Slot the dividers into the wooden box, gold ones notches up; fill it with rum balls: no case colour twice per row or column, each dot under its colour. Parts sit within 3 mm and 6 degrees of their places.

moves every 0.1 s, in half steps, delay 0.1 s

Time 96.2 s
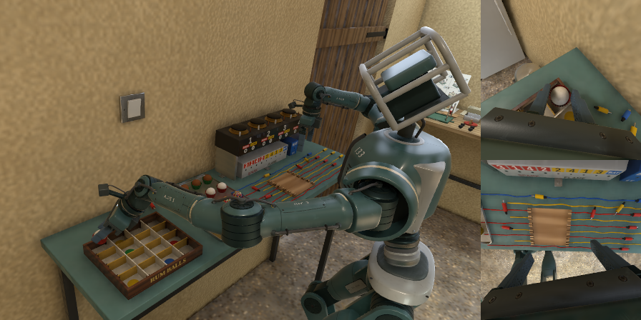C528 R579647569500600500545500589110e648610595 L421674442433574501502500600040e514618395

hold
L500510498
L500520498500502500500
L500528498
L500530498
L500526498
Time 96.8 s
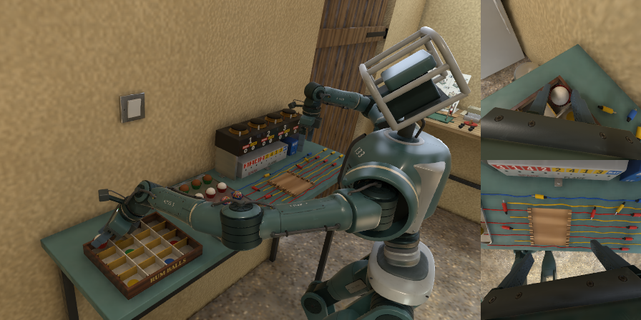C528 R579647569500600500545500589110e648610595 L420678442433574502503500600040e514619395

L500522500
L500512500
L500504500
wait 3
L500500500500500500503
hold
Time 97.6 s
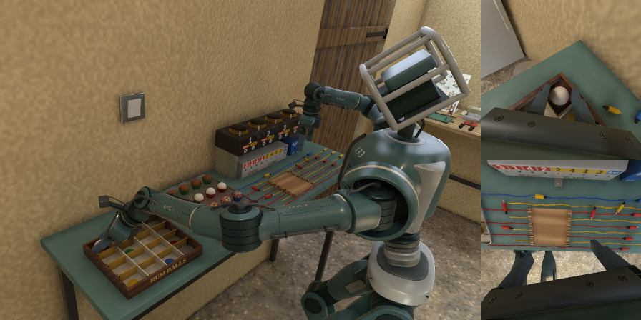C528 R579647569500600500545500589110e648610595 L420682442433574502503500600040e514621396

L500490500
L500474500
L517462512
L547462534
L577472556
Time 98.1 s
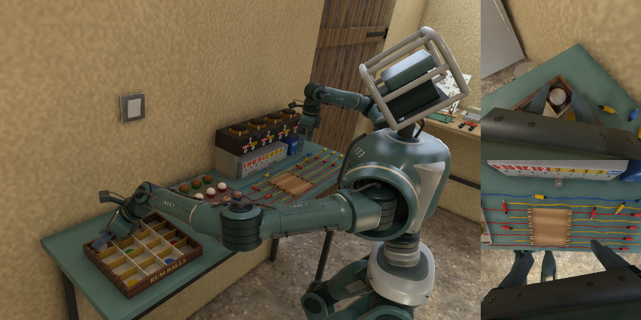C528 R579647569500600500545500589110e648610595 L422677443433574502503500600043e514619394

L595486572
L605498578e496490509
L608502581
L610502581500500500500
L610502581
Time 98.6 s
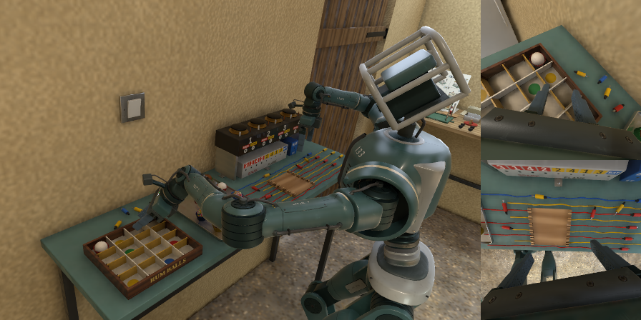C528 R579647569500600500545500589110e648610595 L447673461433574502503500600043e515616393

L610502581
L608500581
L603502576e490500568
L593504570
L572510553
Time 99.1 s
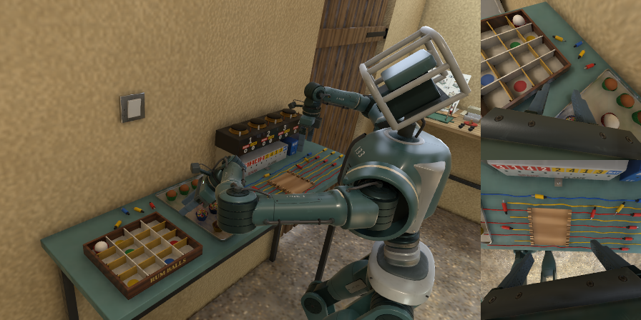C528 R579647569500600500545500589110e648610595 L476674482433574502503500600043e512617407

L542522531
L520524514
hold
hold
hold
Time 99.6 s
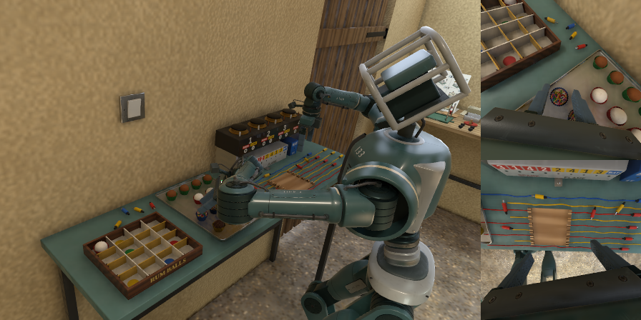C528 R579647569500600500545500589110e648610595 L487678491433574502503500600043e511620417

hold
hold
L499512502498500500507
L497524503
L499530502
L500528502
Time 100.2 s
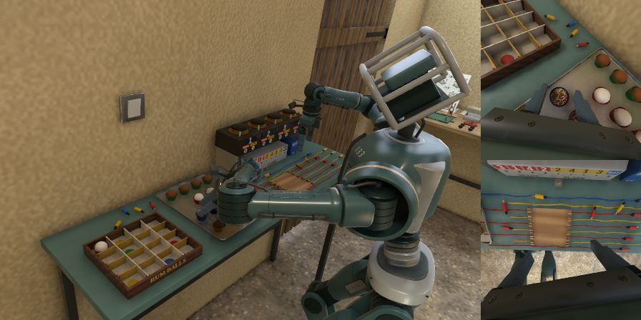C528 R579647569500600500545500589110e648610595 L486681491433574502503501600050e511621418

L500516502
L500506500
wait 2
L500500500500500500497
L500500500500500500496
hold
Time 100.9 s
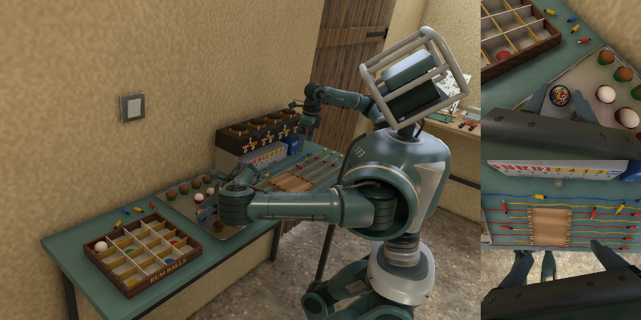C528 R579647569500600500545500589110e648610595 L486684491433574502503501600049e512623418

L500500500500500500497
hold
L500500500500500500497
hold
L500500500500500500497
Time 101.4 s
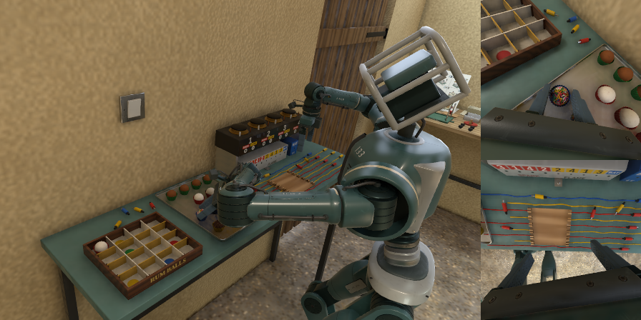C528 R579647569500600500545500589110e648610595 L486684491433574502503501600041e512623418

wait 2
L500496500500500500496
L500480500500500500509
L497460497
L481442480
L459436458
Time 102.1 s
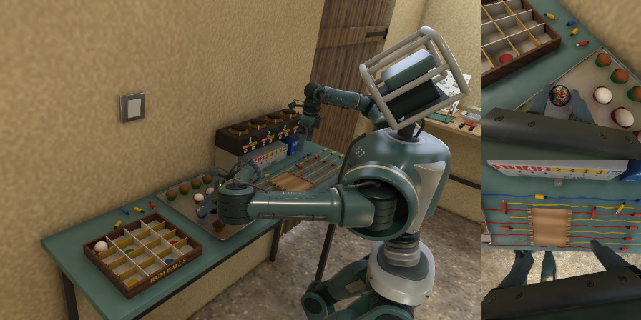C528 R579647569500600500545500589110e648610595 L486680491433574502503501600041e511621417

L432454430
L413478410
L404494402e516486406
L404498402
L404498402
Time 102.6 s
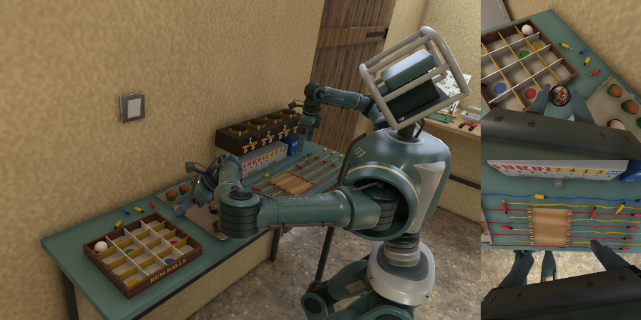C528 R579647569500600500545500589110e648610595 L467670472433575502503500600041e513615397

L404500402
L404502400
L406502401502500500500
L413502410e514498472
L424508424e505498488
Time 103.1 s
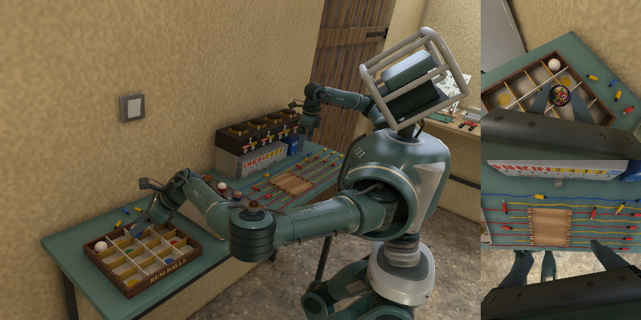C528 R579647569500600500545500589110e648610595 L442670445434575502503500600041e519615382

L451520448
L476528475
L492520492
hold
L500502502
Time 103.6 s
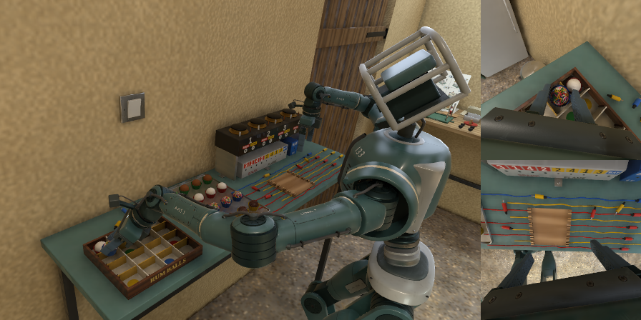C528 R579647569500600500545500589110e648610595 L430675432433575502503500600041e520616381

hold
hold
hold
L502514501
L503528503500500502500
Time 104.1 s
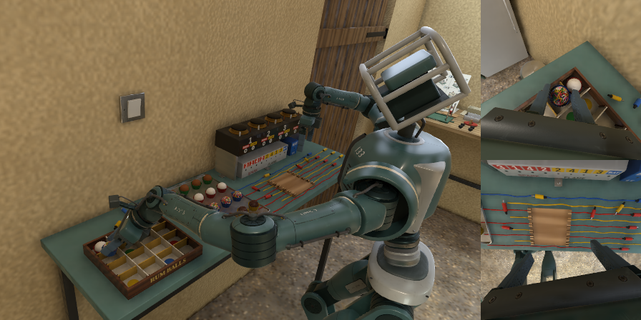C528 R579647569500600500545500589110e648610595 L430675433433575502503500600041e520617381

L502534501
L500530500
L500516500
hold
L500500500
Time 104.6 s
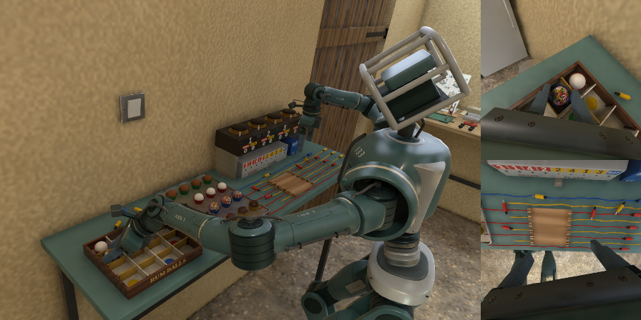C528 R579647569500600500545500589110e648610595 L430682433433574502503500600041e519619382

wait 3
L500500500500500500510
L500500500500500500503
L500490500
L500476500
L506464515500502500500
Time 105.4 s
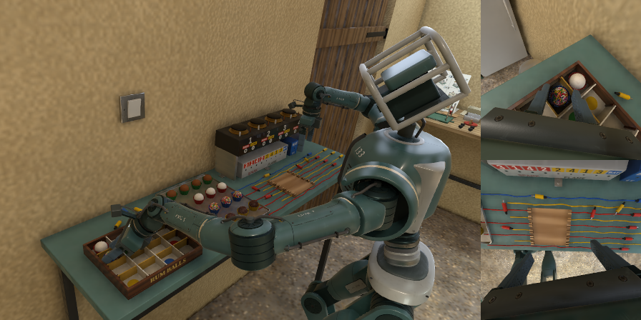C528 R579647569500600500545500589110e648610595 L430681433433574502503500600044e519619382

L517462543500504500500
L525470578500506500500
L531486606500508500500
L536498617500510500500e474494564
L539502620500510498500
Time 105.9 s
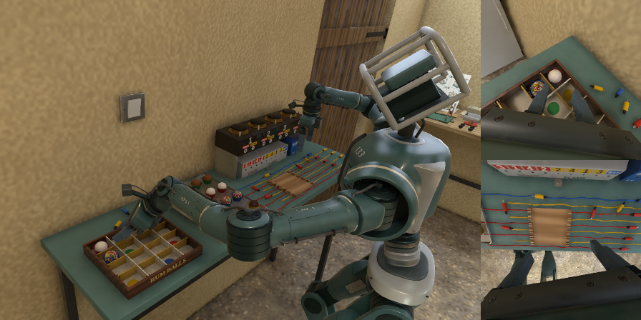C528 R579647569500600500545500589110e648610595 L435674448433574505508500600044e517617387

L537500621500508500500
L539502620500508500500
L540500622500510500500
L539500620500510500500
L539500620500510500500
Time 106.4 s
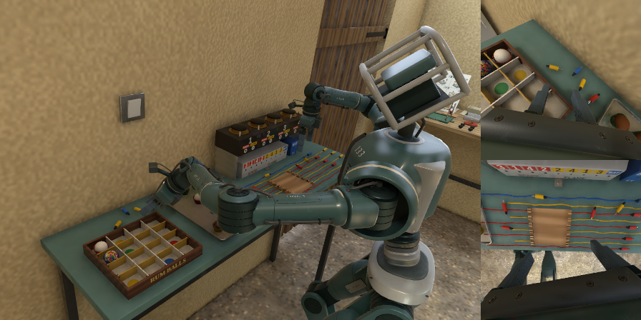C528 R579647569500600500545500589110e648610595 L445674481434574511516500599044e512617407

L539500620500510500500e502500596
L535502613500508500500
L532502599500508500500
L524508573
L514522542502504500500
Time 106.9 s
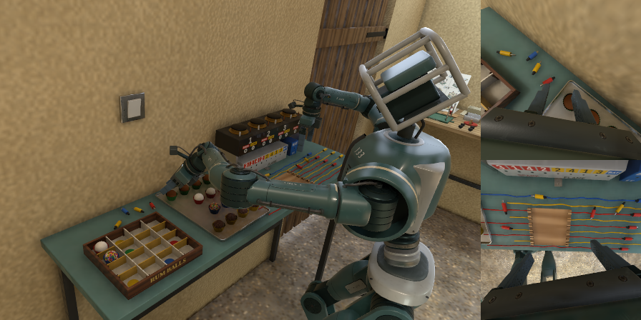C528 R579647569500600500545500589110e648610595 L455674511435574516524500597044e513619432

L507524519
hold
hold
hold
hold
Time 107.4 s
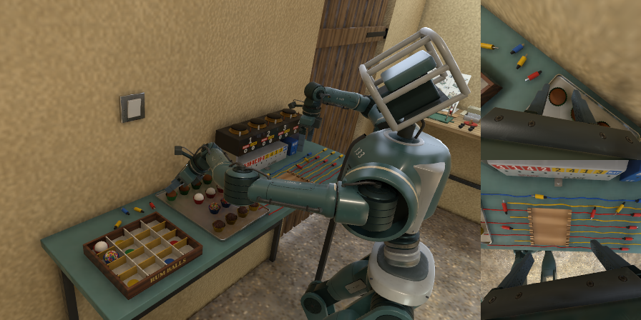C528 R579647569500600500545500589110e648610595 L457678517435574518526500597044e514621437

hold
L498512499498500500507
L498522499
L500528500
L500526500
L500516498
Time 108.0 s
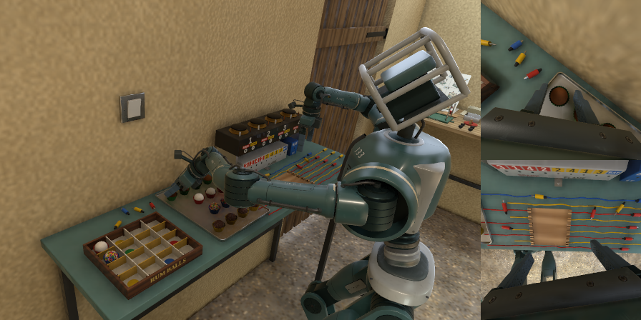C528 R579647569500600500545500589110e648610595 L457682517435574517526501597051e515623438

hold
L500500500
hold
L500500500500500498497
L500500500500500498496
hold
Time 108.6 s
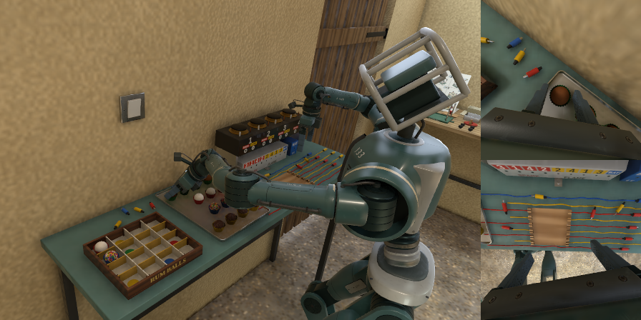C528 R579647569500600500545500589110e648610595 L457683517436575517526501597047e515624438

L500500500500500500497
L500500500
L500500500500500500497
hold
L500500500500500500497
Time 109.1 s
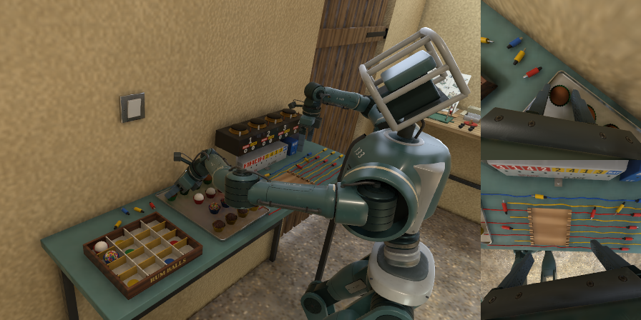C528 R579647569500600500545500589110e648610595 L457683517436575517526501597040e515624438

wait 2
L500496500500500500496
L500480500500500500509
L499462496
L495444472500498500500
L488436443500496500500
L482454408500494500500e483466412
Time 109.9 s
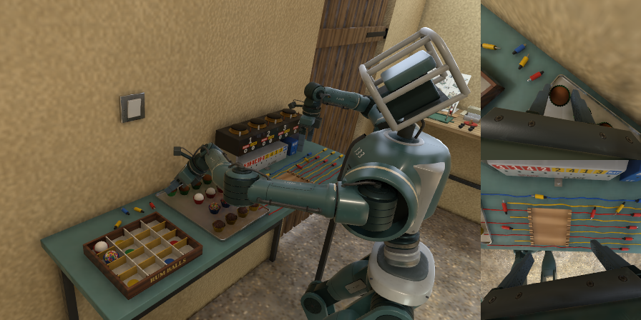C528 R579647569500600500545500589110e648610595 L456676515436575516525501597041e514621435

L477478380500492500500e488476390
L474494366500490500500e495488384
L474500364500490500500e504492388
L476502364500490500500
L476498364500490500500
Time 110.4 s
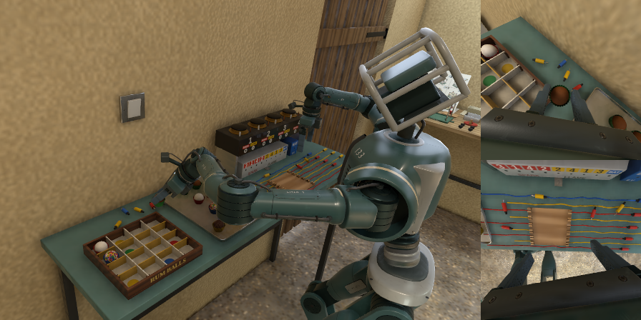C528 R579648569500600500545500589110e648611595 L451670484434575512518500598041e512615407

L476502364500490500500
L474500366500490500500
L474500366500490500500
L475500368498490500500e539494423
L477504380498492500500e538496435
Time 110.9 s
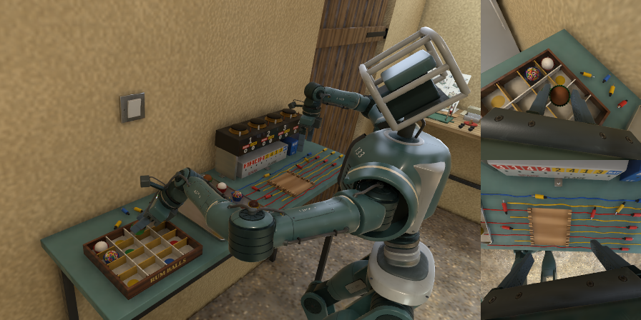C528 R579647569500600500545500589110e648610595 L444670447434575506509500600041e520615381

L481510396500492500500e533502449
L488522431e523508468
L494528465e509508487
L497520488e501502498
hold
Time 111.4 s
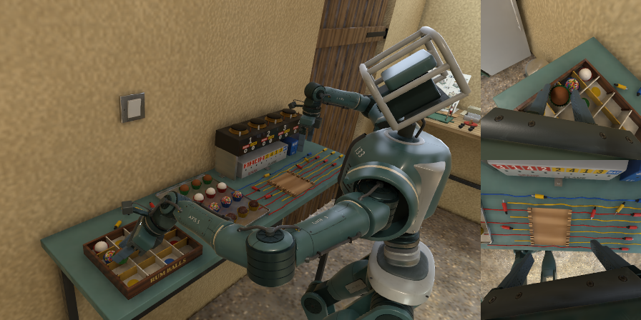C528 R579647569500600500545500589110e648610595 L440674424433575503504500600041e527616369

hold
hold
hold
hold
L499516502500498500500
L499530504
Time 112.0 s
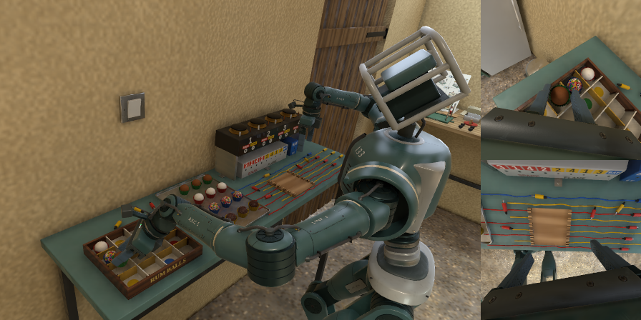C528 R579647569500600500545500589110e648610595 L440675424433574502504500600041e527615369

L501536504
L500530502500500502500
L500518498
L500506498
hold
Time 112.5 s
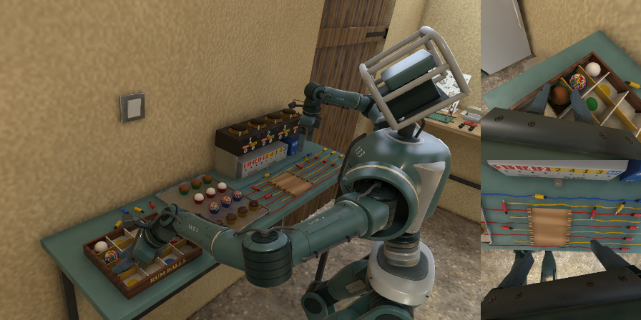C528 R579647569500600500545500589110e648610595 L440682424433574502503500600041e526618371

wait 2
L500500500500500500510
L500500500500500500503
L500490500
L500474498
L515460511
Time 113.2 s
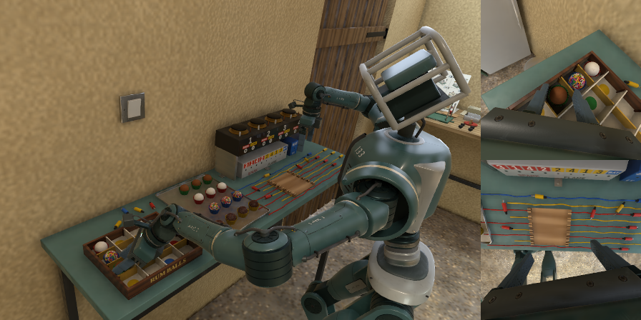C528 R579647569500600500545500589110e648610595 L440682425433574502503500600047e526618371

L544456537
L570472561
L587488578
L597498586
L600500589e473498541
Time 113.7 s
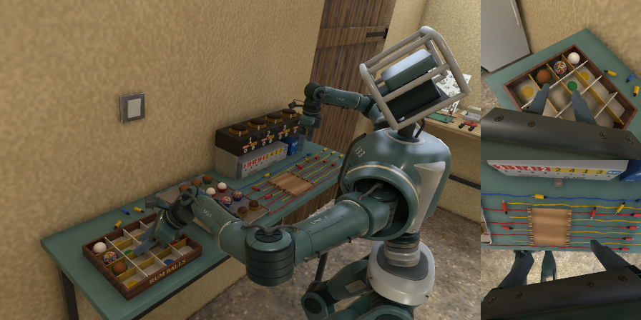C528 R579647569500600500545500589110e648610595 L453674436433574502503500600044e526616370

L600502589
L600502589
L601502587
L601500587
L596502584
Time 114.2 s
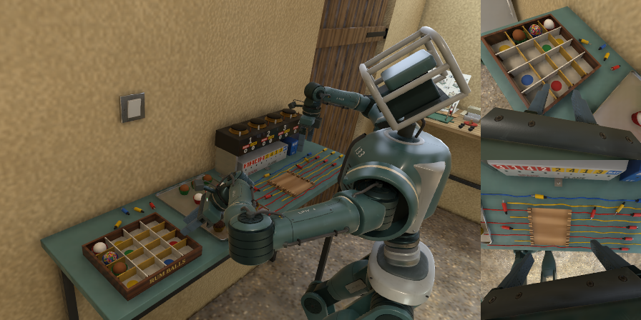C528 R579647569500600500545500589110e648610595 L480674460433574502503500600044e518617385

L586504576e475510594
L565508556e484506578
L539520534
L518522516
hold
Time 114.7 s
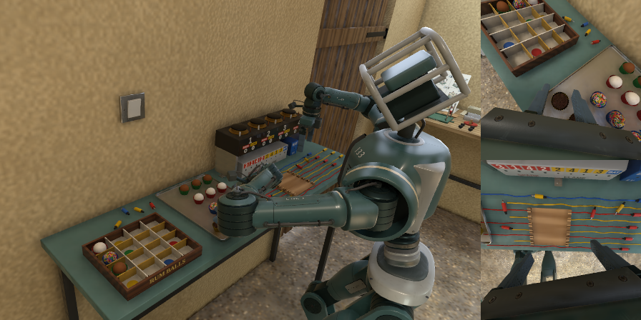C528 R579648569500600500545500589110e648610595 L500676477433574502503500600044e512621406

L500504500
hold
hold
L500500500
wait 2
L500512502500502500507
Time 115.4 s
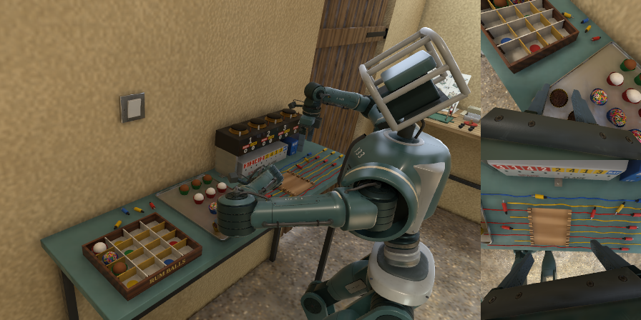C528 R579647569500600500545500589110e648610595 L501677478433574502503500600044e512621407

L501524504
L500530502
L500526500
L502516500
hold
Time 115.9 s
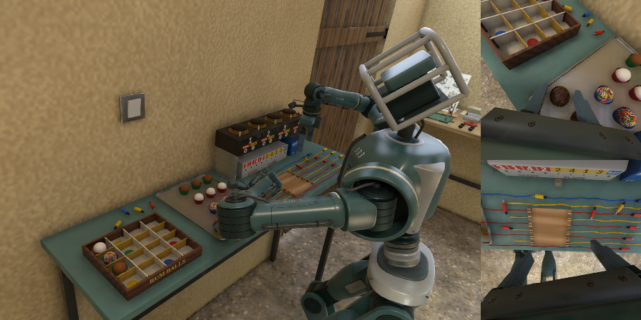C528 R579647569500600500545500589110e648610595 L501683478433574503504500600051e512624408

hold
L500500500
L500500500500500498497
hold
hold
L500500500500500500497
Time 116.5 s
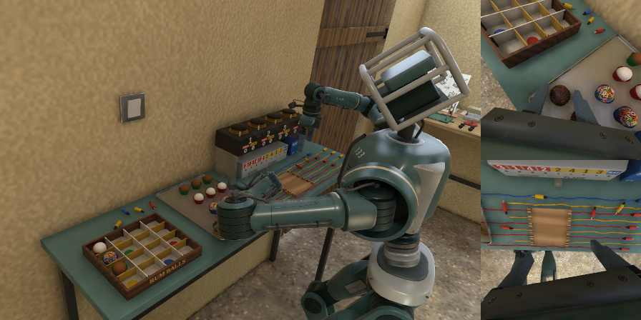C528 R579647569500600500545500589110e648610595 L501683478434575503504500600048e512625408

hold
L500500500500500500497
hold
L500500500500500500497
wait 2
L500498500
L500480500
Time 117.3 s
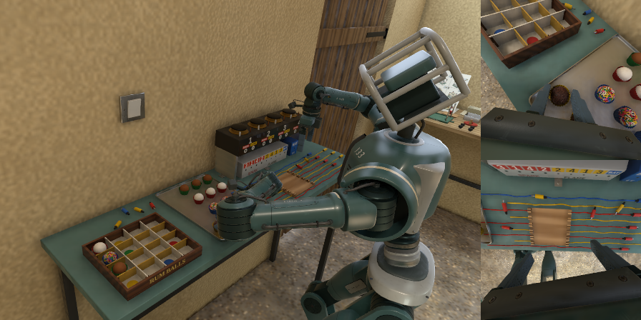C528 R579647569500600500545500589110e648610595 L501683478434575503504500600040e512625408

L497460497
L480442478
L462438454
L439454424
L421478404
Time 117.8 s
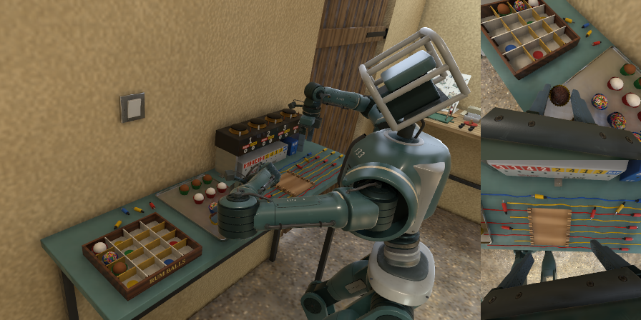C528 R579647569500600500545500589110e648610595 L497672473434575503504500600040e513618401

L413494393
L412498391e553490395
L413500393e553488411
L413500393500498502500
L411500394
